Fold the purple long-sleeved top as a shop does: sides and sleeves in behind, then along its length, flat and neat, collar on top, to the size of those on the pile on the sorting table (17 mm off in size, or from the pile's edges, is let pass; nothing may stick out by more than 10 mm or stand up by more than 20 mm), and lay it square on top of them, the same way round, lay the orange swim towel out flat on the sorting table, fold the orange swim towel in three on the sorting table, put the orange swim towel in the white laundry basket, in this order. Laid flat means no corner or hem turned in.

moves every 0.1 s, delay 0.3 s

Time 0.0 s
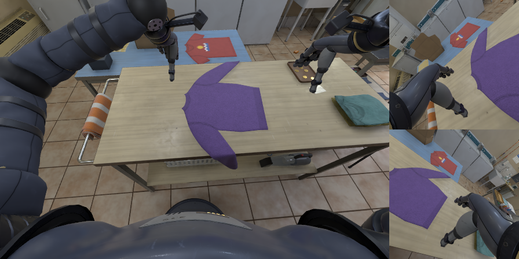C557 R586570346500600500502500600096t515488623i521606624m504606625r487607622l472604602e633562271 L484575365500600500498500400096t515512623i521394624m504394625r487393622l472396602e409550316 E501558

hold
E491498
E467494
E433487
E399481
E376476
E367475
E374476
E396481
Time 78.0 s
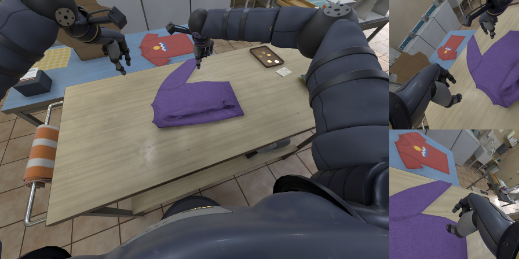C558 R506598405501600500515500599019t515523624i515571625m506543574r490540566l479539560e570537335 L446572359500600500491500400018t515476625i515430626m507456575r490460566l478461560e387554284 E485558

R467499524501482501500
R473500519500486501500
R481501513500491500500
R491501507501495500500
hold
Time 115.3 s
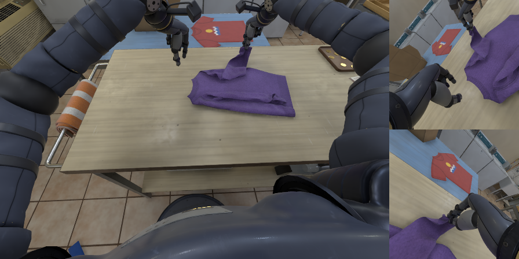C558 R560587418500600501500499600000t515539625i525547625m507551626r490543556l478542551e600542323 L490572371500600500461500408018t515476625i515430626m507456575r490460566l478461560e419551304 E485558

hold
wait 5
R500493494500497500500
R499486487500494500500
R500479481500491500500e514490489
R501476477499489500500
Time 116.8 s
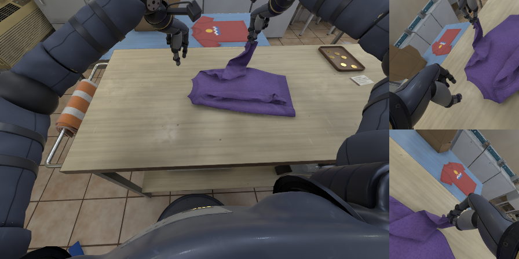C558 R560576408500600500482500598000t515539625i525547625m507551626r490543556l478542551e608538317 L490572371500600500461500408018t515476625i515430626m507456575r490460566l478461560e419551304 E485558

R506499477499484500500
R508501477499483501500
R510501477500483501500
R513502477500483500500
R514502479500484500500
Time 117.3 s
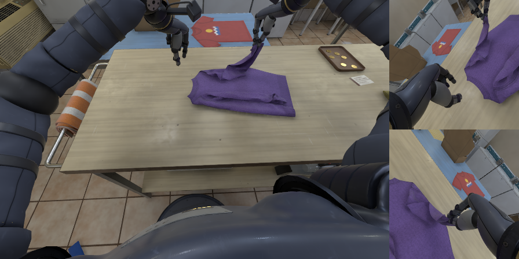C558 R562572396501600500456500590000t515539625i525547625m507551626r490543556l478542551e616540309 L490572371500600500461500408018t515476625i515430626m507456575r490460566l478461560e419551304 E485558

R511502483499487500500
R508502489499491500500
R504501494
hold
hold
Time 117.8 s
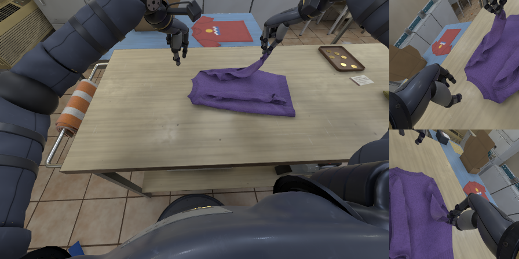C558 R568573384500600500431500573000t515539625i525547625m507550626r490543556l478542551e623543301 L490572371500600500461500408018t515476625i515430626m507456575r490460566l478461560e419551304 E485558

hold
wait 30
R503503497500497500500
R507506494500495500500
R512509490500492500500
R514511488500491500500
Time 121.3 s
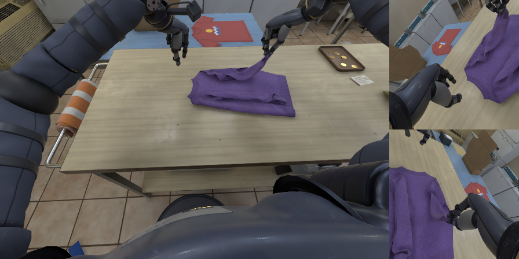C558 R569573383500600500430500571000t515539625i525547625m507550626r490543556l478542551e624543300 L490572371500600500461500408018t515476625i515430626m507456575r490460566l478461560e419551304 E485558

R515513488500490500500
R514514488500490501500
R513515488500490501500
R513515488500490500500
R512515489500491500500
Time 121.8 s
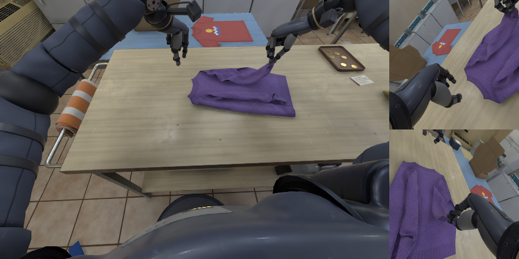C558 R574578379500600500422501562000t515539625i525547625m507550626r490543556l478542551e627545295 L490572371500600500461500408018t515476625i515430626m507456575r490460566l478461560e419551304 E485558

R512515489500493500500
R511517489500494500500
R510517490500494500500
R510518490499494500500
R509518491499494500500
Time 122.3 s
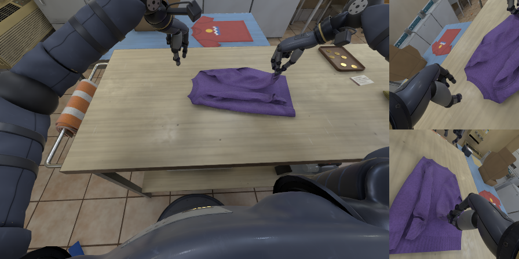C558 R582587372500600500412500547000t515539625i525547625m507550626r490543556l478542551e629547289 L490572371500600500461500408018t515476625i515430626m507456575r490460566l478461560e419551304 E485558

R508515492500495500500
R505510495
R502505497500499500500
hold
hold
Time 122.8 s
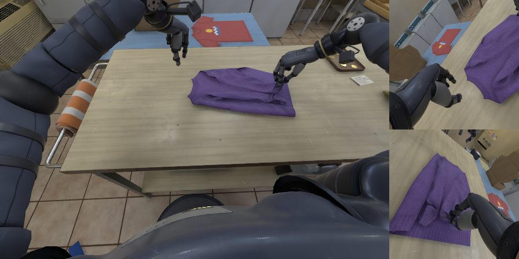C558 R586595367500600499407500538000t515539625i525547625m507550626r490543556l478542551e631548285 L490572371500600500461500408018t515476625i515430626m507456575r490460566l478461560e419551304 E485558

hold
hold
R503504500
R505508499
R506510499
R506510499501500499500
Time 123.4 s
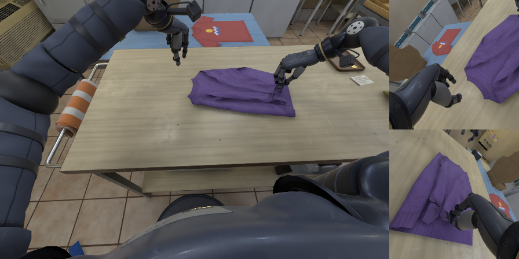C558 R587597366500600500407500536000t515539625i525547625m507550626r490543556l478542551e631548285 L490572371500600500461500408018t515476625i515430626m507456575r490460566l478461560e419551304 E485558

hold
R501502499
hold
hold
hold
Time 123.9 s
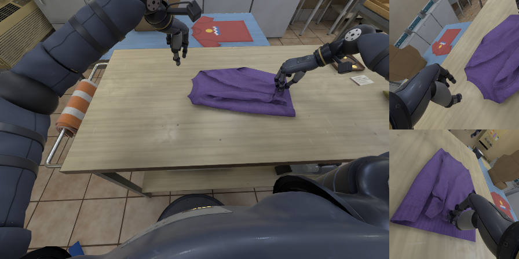C558 R590601366500600501407500536000t515539625i525547625m507550626r490543556l478542551e632549284 L490572371500600500461500408018t515476625i515430626m507456575r490460566l478461560e419551304 E485558

Rt505536482i494486493m498485490r500500501l500500501
R501500500t502515493i499503500m499500496r500499502l500500503
Rt501490499i501517501m500517500r500498505l501498506
R501500500499499500500t500480500i501523501m500517500r500497508l501498505
R501500500t500476500i499522499m500521500r500498507
R501500500t500486500i498513499m500511500l500500502
Rt500496500i499504499m500505500r500500502l500500502
R501500499m500500501
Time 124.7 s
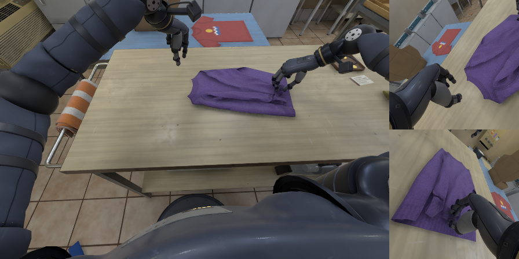C558 R590602366500600500406501535023t515528624i525566626m506566625r490540562l479540556e632549284 L490572371500600500461500408018t515476625i515430626m507456575r490460566l478461560e419551304 E485558

Rr500500501
Rt500501500m500499500l500499501
hold
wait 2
R501492500500501501500l501500500
R502484501500503501500
